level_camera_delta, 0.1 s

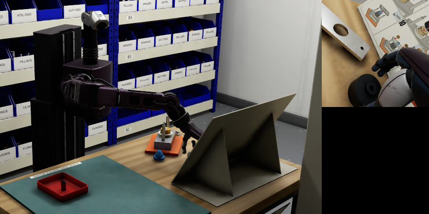R 148 725 1717, 0 100 0, 99 0 -16, 61, tips 13 3 104, 20 76 106, 5 76 105, -8 34 55, -18 33 50. Base. Camera 759, 1 31 95, 100 -4 0

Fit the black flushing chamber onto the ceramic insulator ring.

R500512500500500500492t500505500i500496500m500495500r500500500l500500500 B500500500
